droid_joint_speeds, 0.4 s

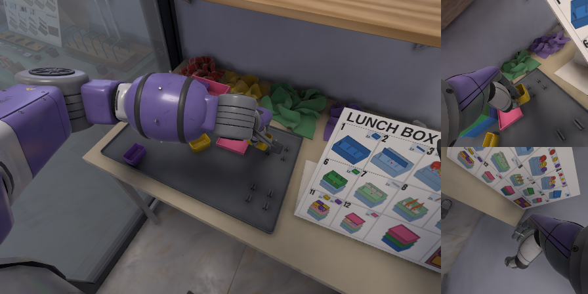R joints -13 147 23 132 114 -78 71, 261 -273 281, -79 -25 -55, 60 -48 -64, 46, tips 15 16 124, 21 78 125, 4 78 125, -12 79 122. L joints 81 42 -83 118 24 -75 76, 488 81 126, 8 -1 -100, -99 10 -8, 0, tips 15 -39 124, 24 -52 125, 7 -53 125, -10 -42 56. Torso joints 468. Base. Head 24 54. Camera 135 30 567, 54 24 -81, 41 -91 0

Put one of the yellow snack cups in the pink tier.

[0.01, 0.00, 0.00, 0.00, 0.00, -0.01, 0.00, 0.52, 0.000, 0.000, 0.000, 0.000, 0.000, 0.000, 0.000, 0.000, 0.000, 0.000, 0.000, 0.000, 0.24, 0.40, 0.17, -0.14, 0.39, 0.28, -0.35, 1.00, 0.000, 0.000, 0.000, 0.000, 0.000, 0.000, 0.000, 0.000, 0.000, 0.000, 0.000, 0.000, -0.002, 0.000, 0.000, 0.000, 0.00, 0.00]
